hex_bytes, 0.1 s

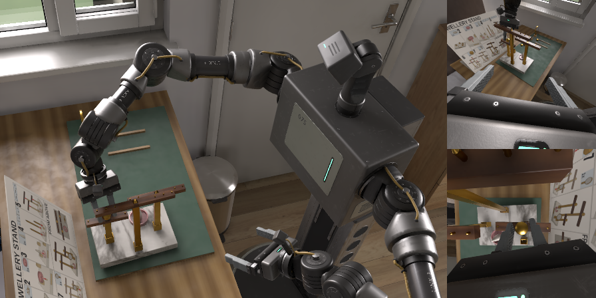R -216 1315 848, 22 91 -36, -85 0 -52, 33. L 160 1146 671, -69 46 56, 67 13 73, 110. Base. Camera 1503, 7 76 65, 100 -9 0

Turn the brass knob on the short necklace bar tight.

8058067F8873801708B3D800800800800800800000800800800
